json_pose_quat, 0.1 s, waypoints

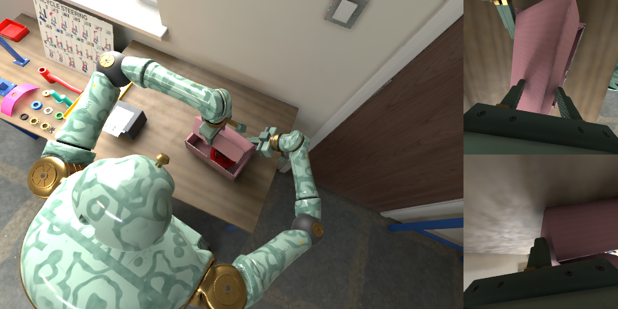R 599 -75 826, -11 76 -64, -99 -14 1, 0. L 499 22 937, 9 0 -100, -99 7 -9, 61. Base. Camera 191 -155 1641, 36 12 -93, 53 -84 10
{"right": {"position": [0.599, -0.075, 0.826], "rotation": [0.276, -0.684, 0.594, 0.323], "gripper": 0.000}, "left": {"position": [0.499, 0.022, 0.937], "rotation": [0.033, -0.682, 0.730, -0.033], "gripper": 0.061}, "base": [0.000, 0.000, 0.000]}

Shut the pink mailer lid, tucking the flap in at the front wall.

{"right": {"position": [0.600, -0.074, 0.826], "rotation": [0.275, -0.684, 0.594, 0.323]}, "left": {"position": [0.486, 0.023, 0.900], "rotation": [0.079, -0.677, 0.727, -0.080], "gripper": 0.064}, "base": [0.000, 0.000, -0.001]}
